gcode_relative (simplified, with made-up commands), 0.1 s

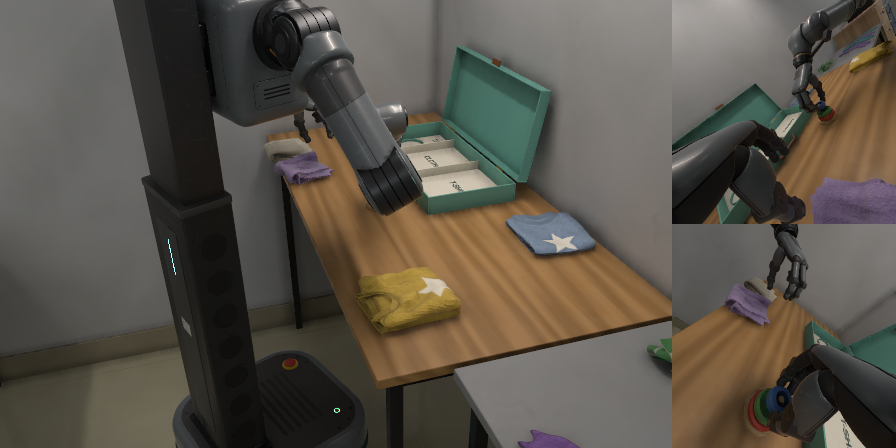R 349 -63 70, 1 0 -100, 53 85 0, 33, tips 17 21 124, 26 70 125, 6 70 125, -14 42 56. L 359 205 111, 15 -27 -95, -48 82 -31, 61, tips 17 -8 124, 27 -85 125, 6 -86 124, -13 -40 67. Base. Camera -523 -1154 725, 49 72 -48, 81 -58 -5

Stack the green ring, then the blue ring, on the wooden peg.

T1 G91 G1 X0.2 Y0.0 Z-3.8 A0.0 B0.0 C0.0 S18.2
T2 G91 G1 X0.0 Y0.0 Z0.0 A0.0 B0.0 C0.0 S60.6
